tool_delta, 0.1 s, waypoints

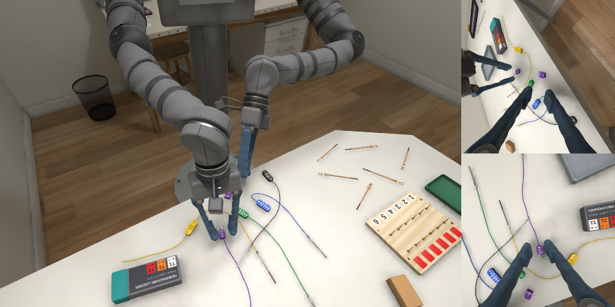R -22 559 297, 9 96 -25, -96 2 -28, 26. L 29 535 451, -18 75 -64, 25 66 71, 26. Camera 1381, 0 72 69, 100 1 0

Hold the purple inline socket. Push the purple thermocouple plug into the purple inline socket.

R500500500500500500500 L504497504508499526500
